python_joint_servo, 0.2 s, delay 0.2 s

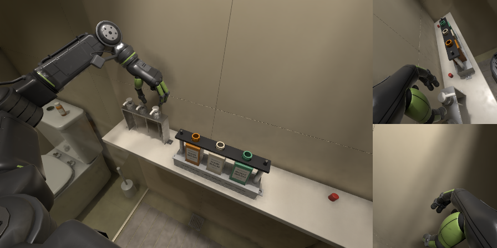R joints 147 17 -66 42 81 -107 19, 436 -165 691, 26 5 -96, 95 16 26, 52, tips 15 13 124, 24 81 126, 6 80 125, -10 40 66, -21 39 59. L joints 80 66 -62 84 115 -87 -56, 474 339 198, 1 0 -100, -24 97 0, 43, tips 15 -18 124, 24 -75 125, 6 -76 125, -10 -40 66, -22 -39 60. Torso joints 440. Base. Head 25 44. Camera 98 36 537, 66 30 -69, 42 -91 0
right.servo_j([2.567, 0.305, -1.154, 0.735, 1.421, -1.873, 0.338])
right.gripper.move(0.052)
right.move_thumb(0.015, 0.013, 0.124)
right.move_index(0.024, 0.081, 0.126)
right.move_middle(0.006, 0.080, 0.125)
right.move_ring(-0.010, 0.040, 0.066)
right.move_little(-0.021, 0.039, 0.059)
left.servo_j([1.396, 1.145, -1.085, 1.462, 2.006, -1.526, -0.977])
left.gripper.move(0.043)
left.move_thumb(0.015, -0.018, 0.124)
left.move_index(0.024, -0.075, 0.125)
left.move_middle(0.006, -0.076, 0.125)
left.move_ring(-0.010, -0.040, 0.066)
left.move_little(-0.022, -0.039, 0.060)
torso.move(0.440)
base.move(0.000, 0.000, 0.000)
head.move(0.432, 0.762)

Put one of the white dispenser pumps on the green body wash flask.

right.move_middle(0.006, 0.081, 0.125)
right.move_little(-0.022, 0.039, 0.059)
left.servo_j([1.382, 1.133, -1.089, 1.455, 1.998, -1.510, -0.983])
left.move_thumb(0.015, -0.017, 0.124)
left.move_index(0.024, -0.076, 0.125)
left.move_little(-0.021, -0.039, 0.060)
head.move(0.429, 0.762)
